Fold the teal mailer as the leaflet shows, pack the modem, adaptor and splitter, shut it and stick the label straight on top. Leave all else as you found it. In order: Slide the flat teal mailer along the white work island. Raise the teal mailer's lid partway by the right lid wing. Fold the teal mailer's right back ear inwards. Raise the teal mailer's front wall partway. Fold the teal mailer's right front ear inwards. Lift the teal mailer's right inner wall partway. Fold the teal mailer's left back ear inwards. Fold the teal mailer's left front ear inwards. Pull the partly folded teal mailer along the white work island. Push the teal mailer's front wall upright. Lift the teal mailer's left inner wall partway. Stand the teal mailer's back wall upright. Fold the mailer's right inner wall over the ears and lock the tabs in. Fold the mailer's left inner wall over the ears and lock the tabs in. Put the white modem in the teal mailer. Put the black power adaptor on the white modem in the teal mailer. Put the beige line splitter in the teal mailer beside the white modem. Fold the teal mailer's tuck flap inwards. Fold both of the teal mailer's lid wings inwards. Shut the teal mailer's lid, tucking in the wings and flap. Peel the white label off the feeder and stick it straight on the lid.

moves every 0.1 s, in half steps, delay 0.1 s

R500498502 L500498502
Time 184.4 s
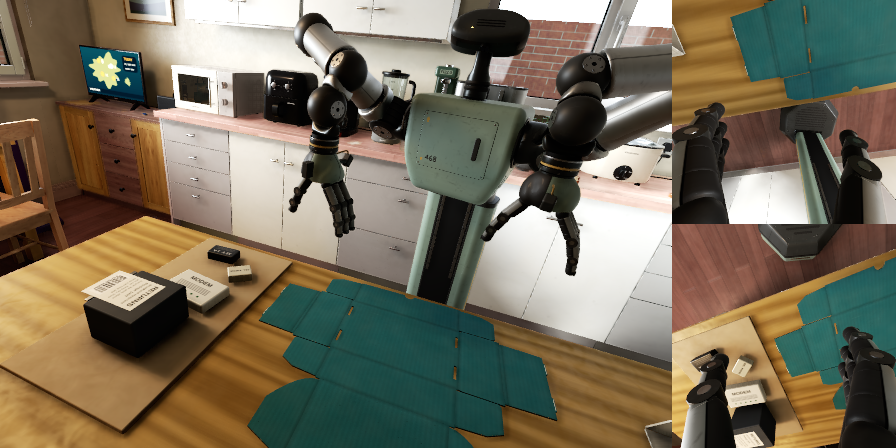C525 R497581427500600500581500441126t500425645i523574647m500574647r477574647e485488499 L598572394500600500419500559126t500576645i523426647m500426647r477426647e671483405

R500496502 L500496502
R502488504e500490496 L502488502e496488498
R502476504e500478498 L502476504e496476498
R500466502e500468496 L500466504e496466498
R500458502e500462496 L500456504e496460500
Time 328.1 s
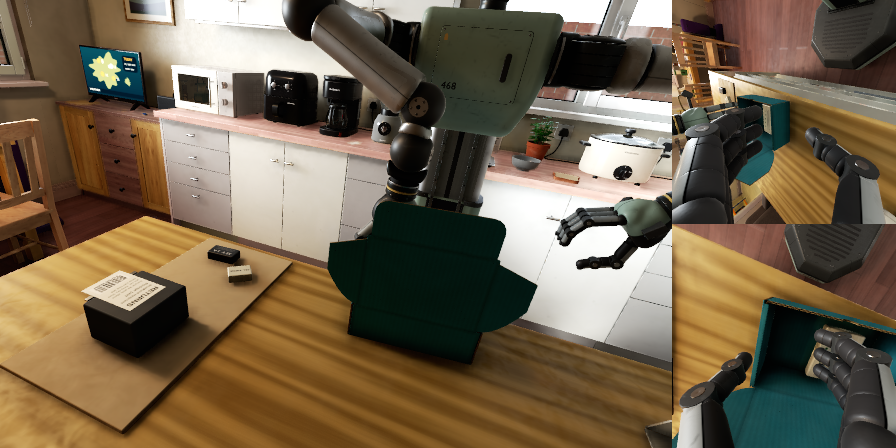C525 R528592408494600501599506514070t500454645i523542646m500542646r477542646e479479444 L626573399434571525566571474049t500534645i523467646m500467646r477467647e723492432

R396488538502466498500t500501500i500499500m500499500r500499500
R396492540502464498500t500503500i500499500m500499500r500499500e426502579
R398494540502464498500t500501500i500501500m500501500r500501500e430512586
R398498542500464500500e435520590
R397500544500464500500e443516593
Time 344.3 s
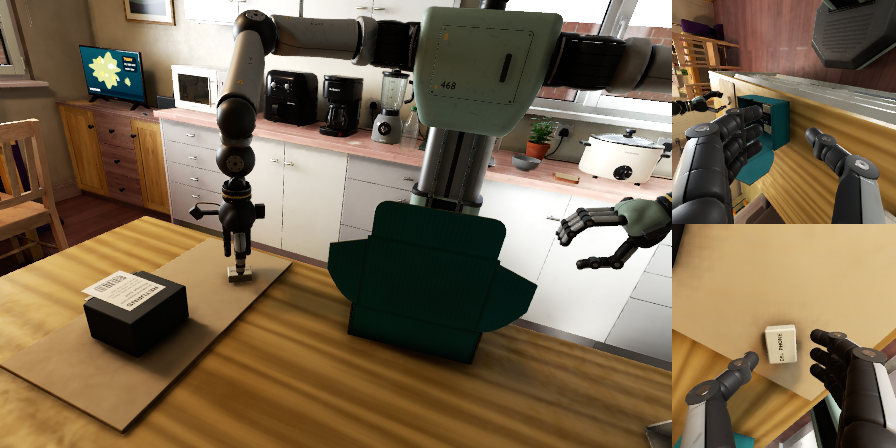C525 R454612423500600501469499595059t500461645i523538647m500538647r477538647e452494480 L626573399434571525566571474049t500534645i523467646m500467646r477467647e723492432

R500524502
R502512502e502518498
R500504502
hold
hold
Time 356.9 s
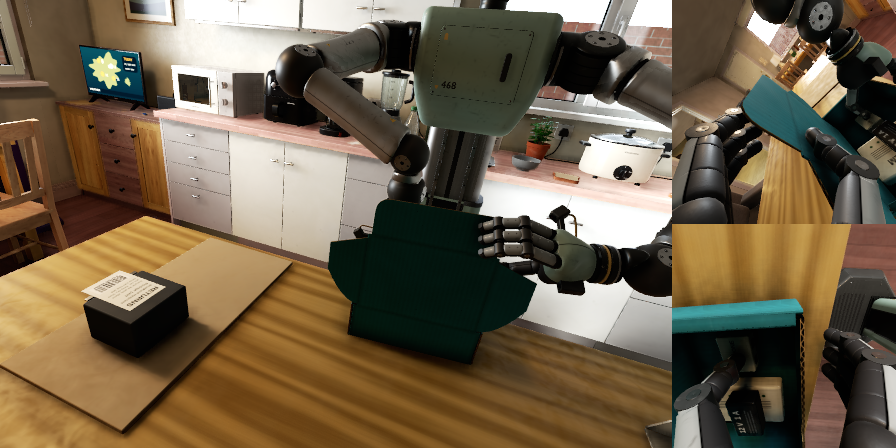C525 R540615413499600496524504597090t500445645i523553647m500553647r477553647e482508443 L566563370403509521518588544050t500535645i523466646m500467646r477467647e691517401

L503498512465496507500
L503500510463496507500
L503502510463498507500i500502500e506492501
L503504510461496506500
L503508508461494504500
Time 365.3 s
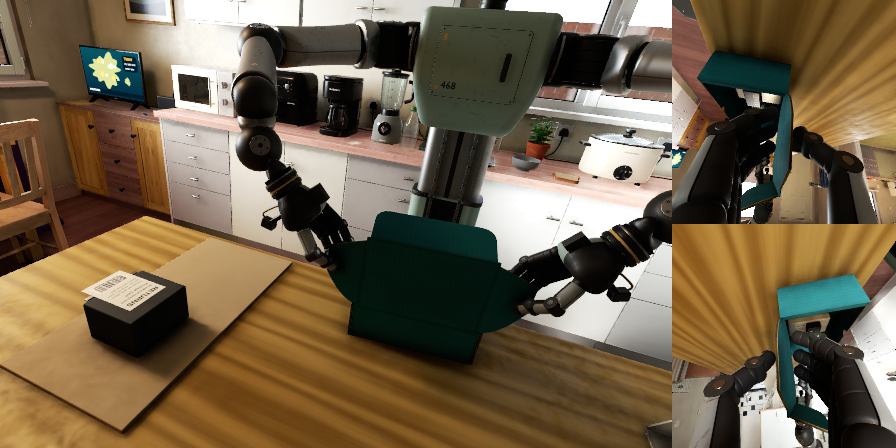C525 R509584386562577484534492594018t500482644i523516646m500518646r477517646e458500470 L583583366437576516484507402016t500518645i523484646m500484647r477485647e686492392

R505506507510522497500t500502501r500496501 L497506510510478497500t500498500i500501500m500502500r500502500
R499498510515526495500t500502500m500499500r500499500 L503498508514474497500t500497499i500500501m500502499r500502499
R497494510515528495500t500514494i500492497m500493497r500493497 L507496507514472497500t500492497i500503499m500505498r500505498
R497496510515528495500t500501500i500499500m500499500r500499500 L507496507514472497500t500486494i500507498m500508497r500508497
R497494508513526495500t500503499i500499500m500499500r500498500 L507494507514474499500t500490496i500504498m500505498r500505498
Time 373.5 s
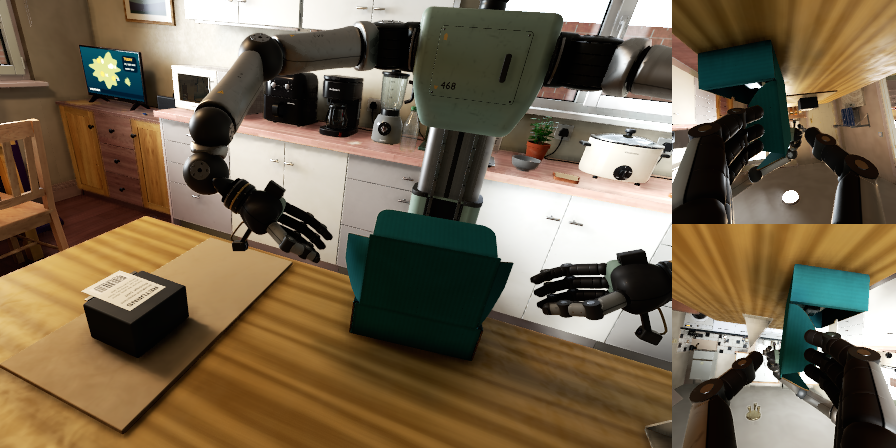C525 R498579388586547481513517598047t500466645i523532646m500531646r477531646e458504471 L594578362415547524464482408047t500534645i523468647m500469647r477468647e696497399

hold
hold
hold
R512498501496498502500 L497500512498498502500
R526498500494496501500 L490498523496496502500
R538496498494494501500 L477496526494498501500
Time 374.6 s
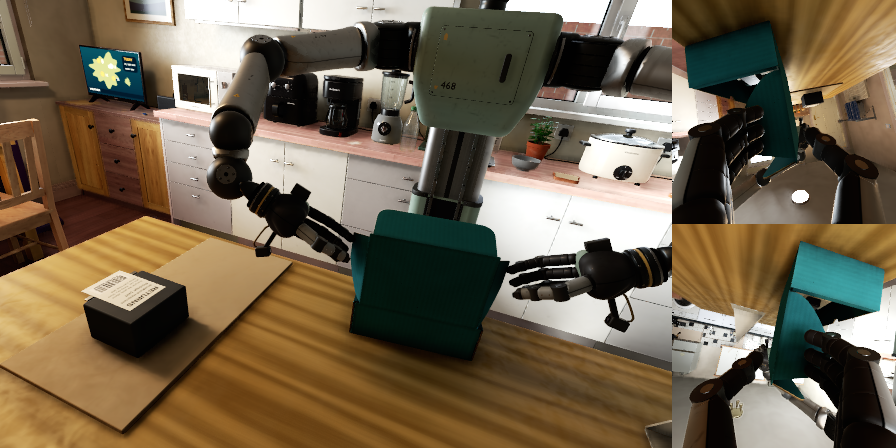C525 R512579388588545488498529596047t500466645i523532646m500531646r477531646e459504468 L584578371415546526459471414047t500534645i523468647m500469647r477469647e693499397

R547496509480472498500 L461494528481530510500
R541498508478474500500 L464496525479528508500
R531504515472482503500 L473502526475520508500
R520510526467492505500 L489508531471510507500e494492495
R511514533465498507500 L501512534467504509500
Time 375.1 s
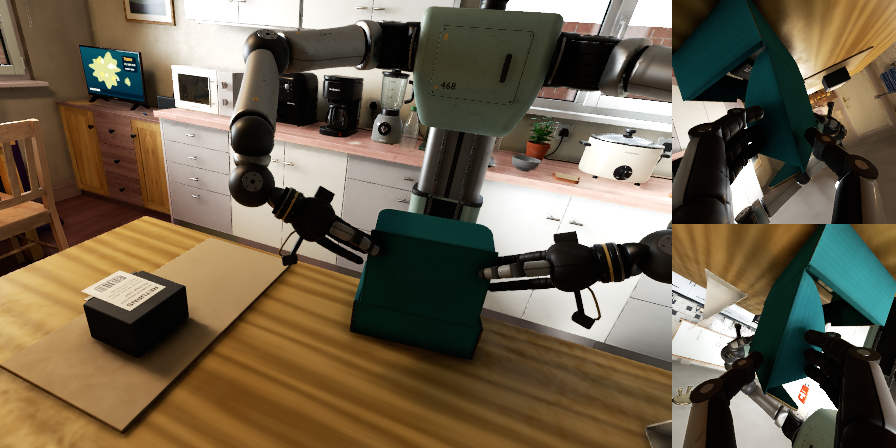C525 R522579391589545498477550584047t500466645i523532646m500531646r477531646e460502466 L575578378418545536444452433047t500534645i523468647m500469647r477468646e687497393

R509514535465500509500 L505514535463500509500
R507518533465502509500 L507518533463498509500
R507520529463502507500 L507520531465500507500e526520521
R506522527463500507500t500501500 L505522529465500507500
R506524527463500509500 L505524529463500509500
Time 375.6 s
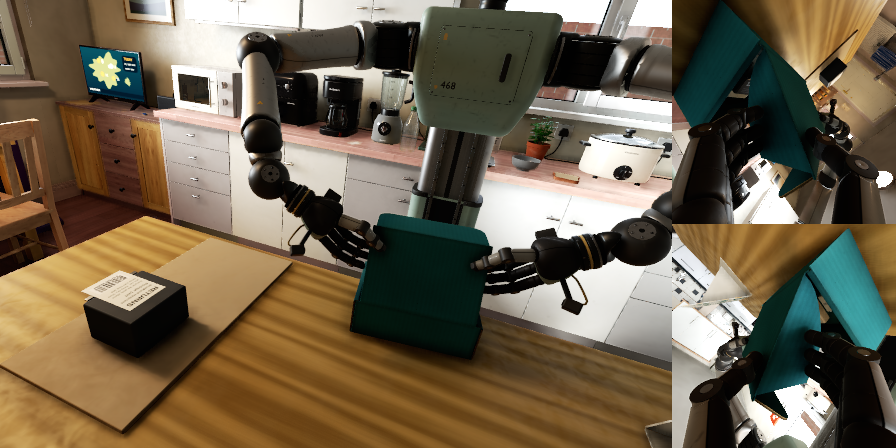C525 R524584399586548482472573563047t500466645i523532646m500531646r477532646e454504480 L577583386415548521448428454047t500534645i523468647m500469647r477468646e694500398

R506524527463502507500 L507522527463500509500t500498500
R504522526463502507500 L507522527465498509500
R504522526465502507500t500502500r500500501 L506524525465498509500e514534519
R504520522467502507500 L506522523465500507500t500497500e514532519
R502516516475500506500 L506516519471500505500
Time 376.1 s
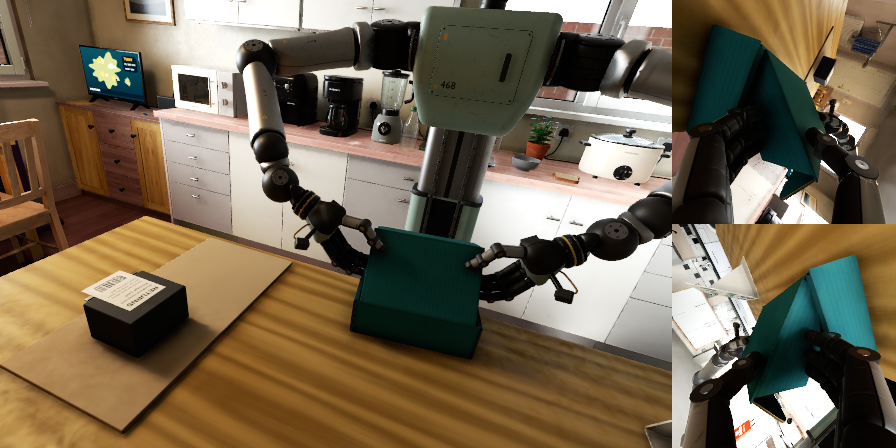C525 R525591405582545465467587535047t500466645i523532646m500531646r477533647e451508492 L578590392411546504455413482048t500535645i523468647m500469647r477468647e699507403

R501508510484500502500 L505510513480500504500r500502501
R502504504492500501500 L503506508490500503500t500497500
Rr500498499 Lr500502500
Rr500497499 L500500502
Lt500496499
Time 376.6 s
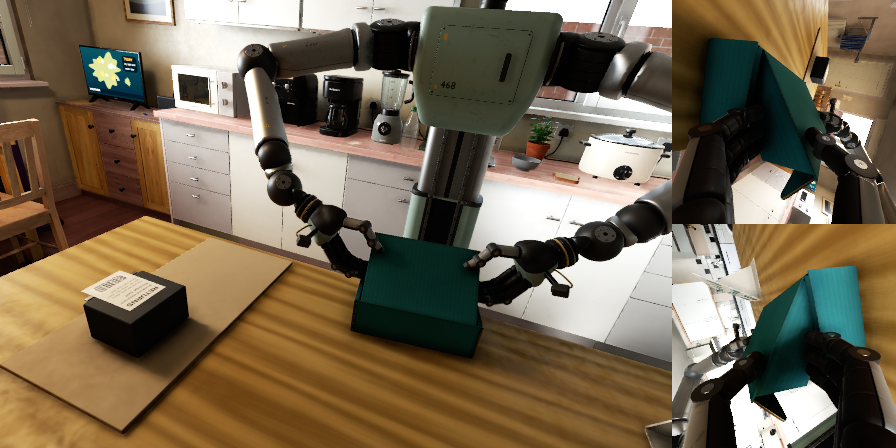C525 R526593407581543460464590526046t500467645i523532646m500531646r477533647e451509493 L579592394410543498457410493047t500534645i523468647m500469647r477468647e700509405

Rt500499499i500502500m500502500r500499499 Lt500498499i500499500m500498500r500500499
R502496502504500504500t500495499i500505500m500505500r500503499 L500500500498504500500t500502499i500495500m500495500r500496499
R500496504507500511500t500492499i500507500m500507500r500507499 L498502496496508498500t500505500i500494500m500493500r500494500
R500494504514498517500t500493500r500507500 L495506491494514495500t500505500r500493500
R497494506522498522500m500504500r500506500 L493506489492518495500t500504500r500495500
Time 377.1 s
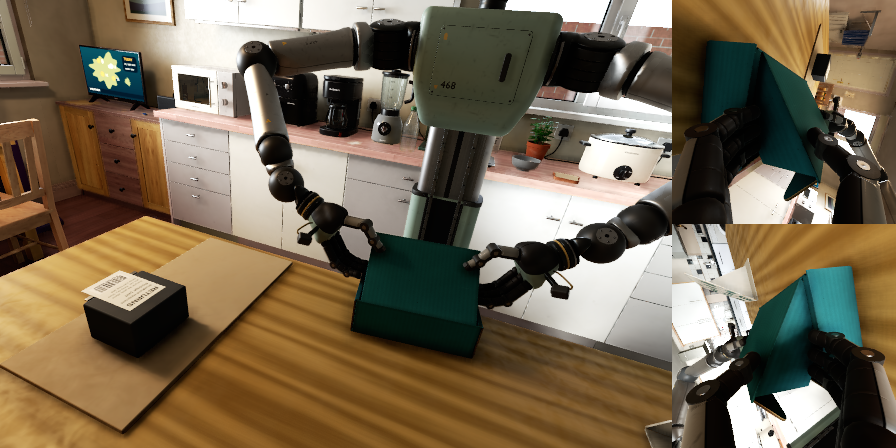C525 R525592407577552464457585531058t500461644i523538646m500537646r477538646e450506492 L578592393411545503455411498057t500538645i523464647m500464647r477463646e698508403

R497494506524498524500 L493506491494516495500t500503500r500496500
R496494504526498527500r500500501e506462458 L495508491494512497500i500498500r500495500
R494490501526498527500 Li500497500
R492486499525500529500r500498500 L498506498498502500500i500496500m500496501r500494501
R490484499523502528500 Lr500493501
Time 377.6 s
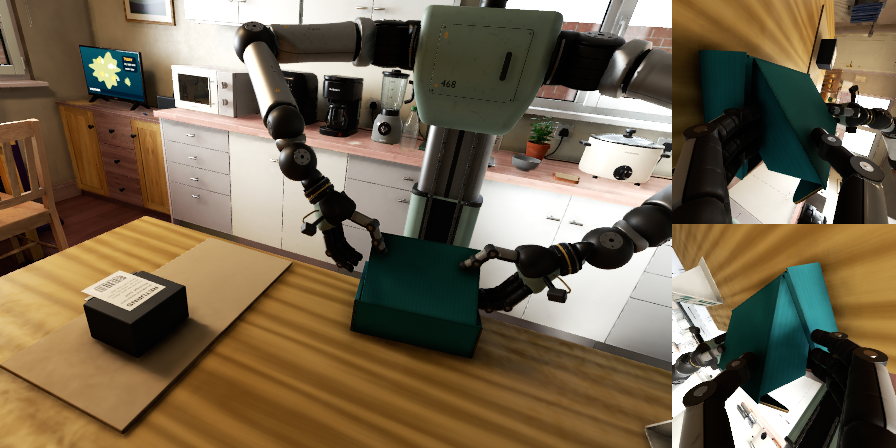C525 R523591408562576480439563548062t500459645i523539646m500539646r477540647e452496483 L577592392412547510454412505058t500541645i523465646m500465646r477465646e695506400

R490478495524506526500r500499500 Lt500499500i500495500m500495501r500492501
R493474491522512522500 Li500494500m500494500
R495472487520518520500 Lr500491501
R499474488519524516500 Li500494500m500493500
R501474486519528514500 Lr500490501
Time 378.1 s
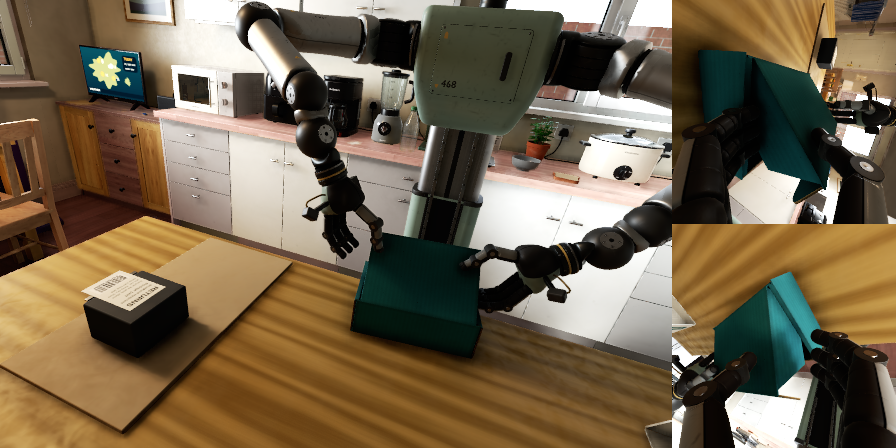C525 R521584406544589489437539567062t500459645i523539646m500539646r477539647e456488472 L577592392412547510454412505059t500541645i523464646m500464646r477464646e695506400

R503474486519528514500 Lt500498500i500493501m500493501
R507474489517530512500e524472464 Lm500493501r500490501
R516476500517530510500e517476471 Lm500492501r500490501
R523476512518530506500 Lr500490501
R526476521518530504500 Lr500490501
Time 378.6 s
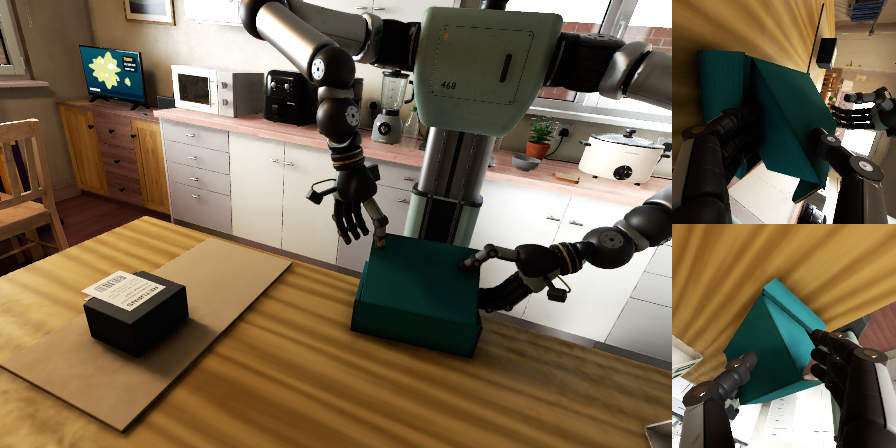C525 R524578405533594495456520588062t500459645i523539646m500539646r477539647e460482465 L577592392412547510454412505059t500540645i523462647m500463647r477463647e695506400

R530478527520530504500
R532478525518530502500 Li500494501r500490501
R532478525518532502500 Lm500492500
R536480524518532502500
R542486518518532504500
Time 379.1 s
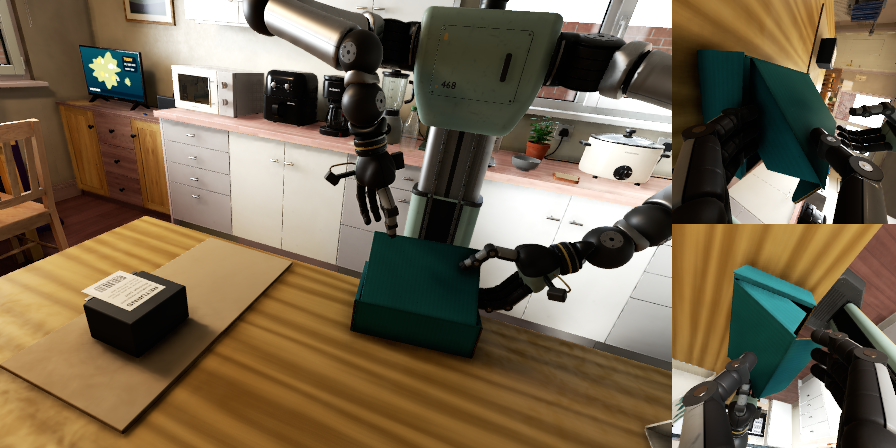C525 R533572411529596502484503599062t500459645i523539646m500539646r477539647e463480461 L577592392412547510454412505060t500540645i523462647m500462647r477462647e695506400

R556498505518532504500 Li500494500
R569508494518532504500
R576514487518530504500e556510437 Lr500490500
R572516485516528504500
R557512487512524503500 Lt500499499
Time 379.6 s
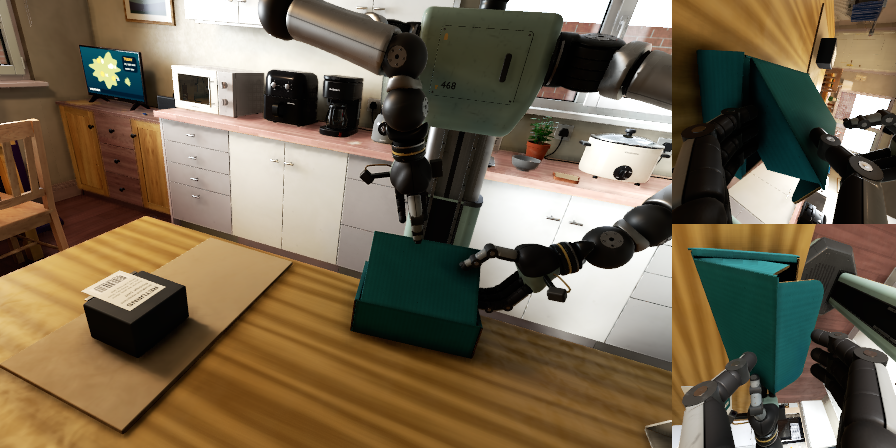C525 R551574409527596509514487598062t500459645i523539646m500539646r477539647e476483446 L577592392412547510454412505060t500540645i523462647m500462647r477462647e695507400

R537508493508516503500
R516504498
hold
Lt500499500i500494500
hold
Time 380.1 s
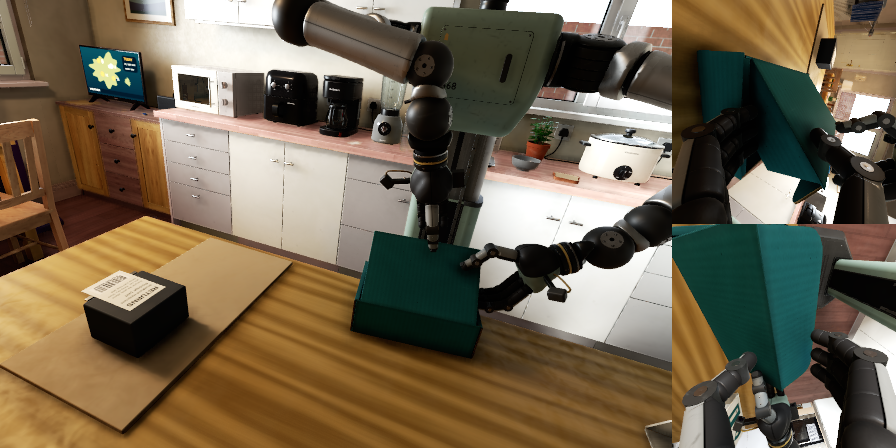C525 R556575408527596511521483596062t500459645i523539646m500539646r477539647e480484442 L577592392412547510454412505060t500540644i523462647m500462647r477462647e696506400

Lr500490500
Lt500499501
hold
R496500502
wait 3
R498506500
R498516500
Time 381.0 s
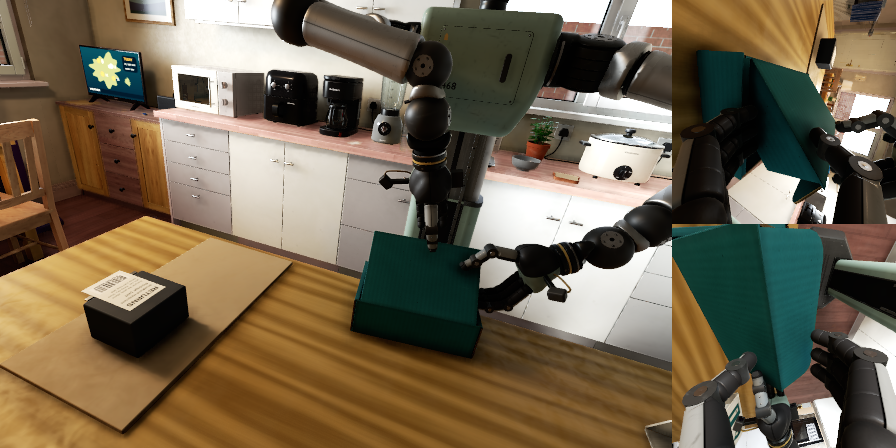C525 R556576408527596511521484596062t500459645i523539646m500539646r477539647e480484442 L577592392412546510454411505060t500539645i523462647m500462646r477462647e696507400

R500528502498502500500
R500534504494502499500
R498532504484500502500
R498530504475500506500 Lm500493501
R498532502469500507500 Lt500500499
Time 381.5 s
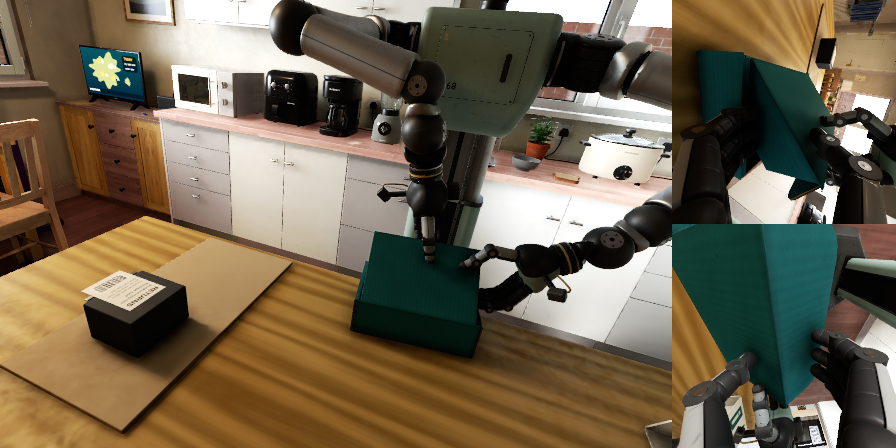C525 R556584408525597500521495598062t500459645i523539646m500539646r477539647e478489444 L577592392412546510454411505059t500539645i523462646m500462646r477462647e696507400

R498534498467500507500 Lt500501500
R497534494471500505500t500501501
R497536494476500504500 Li500495500
R498536502478500504500e497526506
R501534510482500504500i500497500e500522502
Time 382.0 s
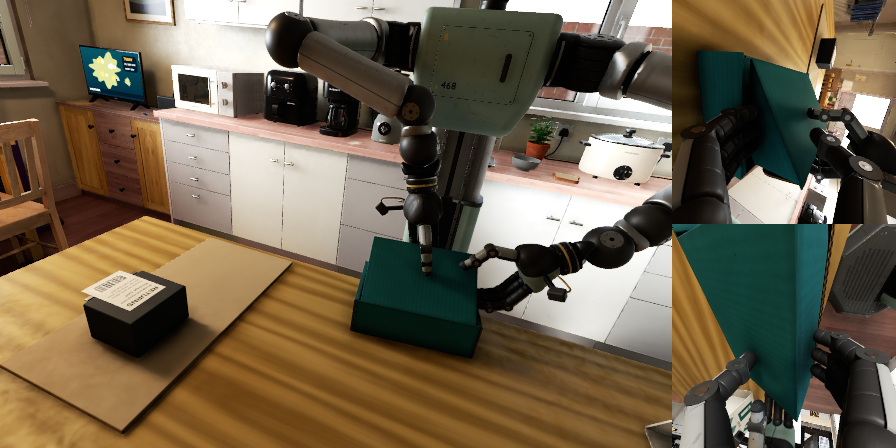C525 R556593407519595475521521595062t500459645i523541646m500539646r477539647e477496445 L577592392412547510454412505060t500540645i523462646m500462647r477462647e695506400

R501526512492500501500
R501520512502500498500t500501500 Li500495501r500490501
R499512508506500499500i500496501
R500508504i500499501
Rt500506499i500499500m500498500r500498500
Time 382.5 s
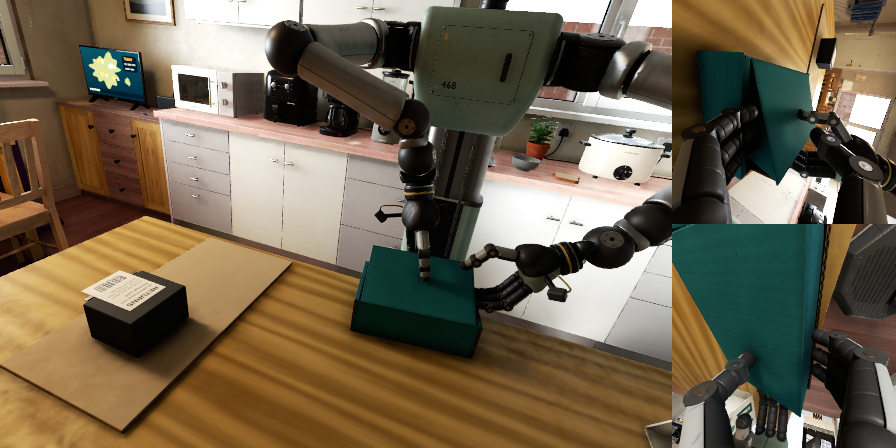C525 R556597409519594472521524595064t500457645i523539647m500539646r477539647e476498446 L577592392412547510454412505060t500540645i523462647m500462647r477462647e695506400

Rt500507499m500497500r500497499 Li500496500
Rt500505500m500498500r500498500 L500510500t500498500i500499500m500498500r500495500
R500506504504500498500t500501500m500501500r500501500 L504506500t500495500i500505500m500504500r500499500
R499506506506500499500t500499500i500500501m500502500r500502500 L508500499500498500500t500491500i500508500m500508500r500499500
R501504508510500499500t500498500m500503500r500503500 L520494500508492499500t500489500i500511500m500511500
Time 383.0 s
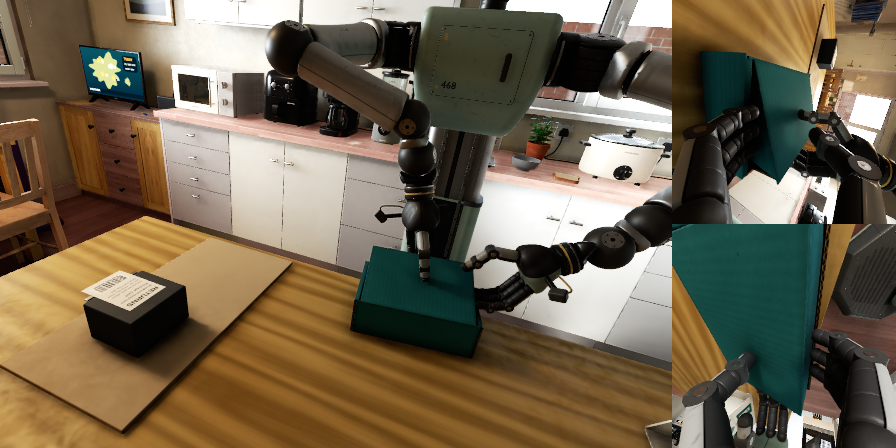C525 R556597409519595474521522595064t500457645i523538646m500538646r477538646e477498446 L578592391412547510453412505053t500536645i523466647m500466647r477464647e696506401

R501504510510498497500i500503500r500503500 L534490503516486498500t500488500i500512500m500512500r500499500
R501504512512498497500t500498500m500503500r500503500 L546488506522482496500t500494500i500504500m500504500r500501500
R501504512512500497500t500497501i500504500m500504500r500504500 L551490509526478496500t500491498i500504499m500504499r500508499
R503504512516500498500t500494500i500508500m500507500r500508500 L550490507528478497500t500498500i500502500m500502500r500501500
R501506512520500496500t500491500i500510500m500510500r500510500 L548492507529478495500t500496500i500505500m500505500r500503500
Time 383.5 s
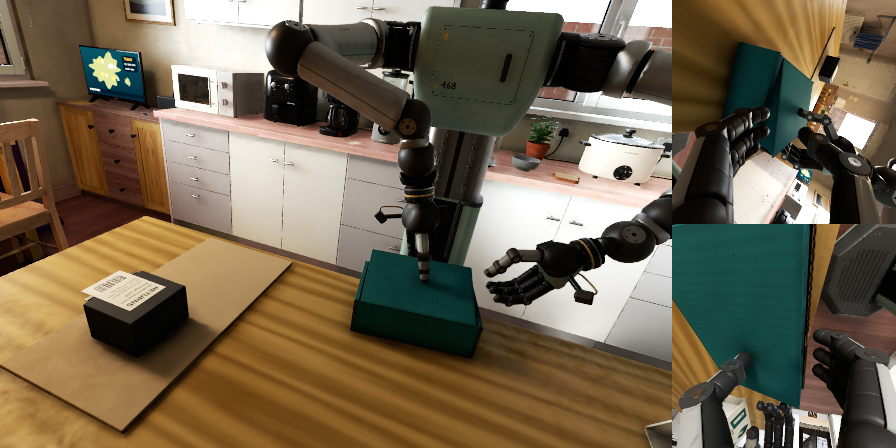C525 R557598411521596484521511597076t500450645i523543647m500544646r477543646e477498445 L591590392413549505452416477030t500524644i523476646m500476646r477466646e707503410

R501506510520500496500t500488500i500512500m500511500r500512500 L537492508528478497500r500505500
R501506508518500496500t500489500r500508500 L527492509526476496500r500509500
R499506506518500496500 L523492510526476496500r500511500
R498506504516500496500t500495499 L521494510528476499500t500498500i500501500m500502500r500504500
R498506502512500497500 L521494510528478499500t500487496i500507498m500507498r500504499
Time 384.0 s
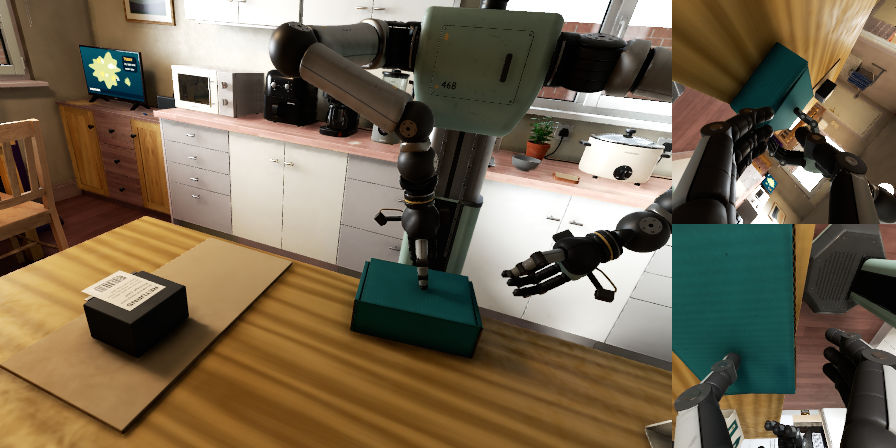C525 R557599413525597499521495598098t500439645i523555647m500554646r477554647e479499444 L599588394414551499458428445024t500522645i523480647m500480647r477475647e714500418

R498508500510500497500t500499499 L521492510528478499500t500499500i500501500m500500499r500501500
R498508500508500499500 L519492510526476498500t500503500i500499500m500498500r500504500
R500508502506500499500 L519494510526476496500i500497501
Rt500501501 L521492510526476496500r500503500
R498508502t500502501 L521492510528476499500
